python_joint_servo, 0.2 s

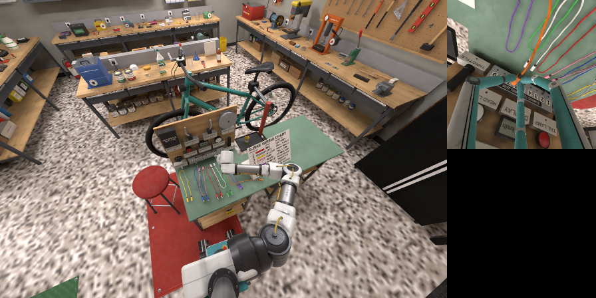R joints 67 50 -87 116 45 -70 -24, 618 -174 164, 48 6 -87, -12 99 0, 4, tips 0 -19 198, 3 1 201, -4 0 200. Torso joints 488. Base. Camera 11 -31 1167, 57 -17 -80, -30 -95 -1
arm.servo_j([1.169, 0.870, -1.516, 2.017, 0.777, -1.226, -0.423])
arm.gripper.move(0.004)
arm.move_thumb(0.000, -0.019, 0.198)
arm.move_index(0.003, 0.001, 0.201)
arm.move_middle(-0.004, 0.000, 0.200)
torso.move(0.488)
base.move(0.000, 0.000, 0.000)

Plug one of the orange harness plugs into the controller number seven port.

arm.servo_j([1.098, 0.780, -1.553, 1.814, 0.699, -1.087, -0.453])
arm.gripper.move(0.026)
arm.move_thumb(0.000, -0.002, 0.193)
arm.move_index(-0.025, -0.014, 0.186)
arm.move_middle(0.024, -0.013, 0.186)
